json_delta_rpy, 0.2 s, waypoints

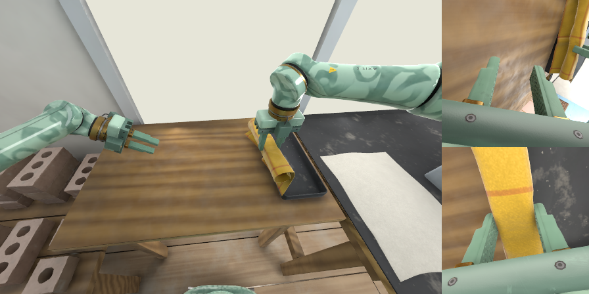R 529 -145 87, 1 0 -100, 11 -99 0, 43. L 531 225 75, 7 -82 -57, 3 -57 82, 37. Base. Camera 205 2 437, 67 1 -74, 1 -100 0

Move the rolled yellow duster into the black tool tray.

{"right": {"position": {"x": 7.2, "y": -56.4, "z": -25.2}, "rotation": {"roll": 0.1, "pitch": -0.1, "yaw": 0.0}, "grip": 0.30}, "left": {"position": {"x": -0.1, "y": -0.2, "z": 0.1}, "rotation": {"roll": 0.1, "pitch": 0.0, "yaw": 0.0}}, "base": {"forward": 0.3, "left": -0.1, "turn_left": 0.0}}
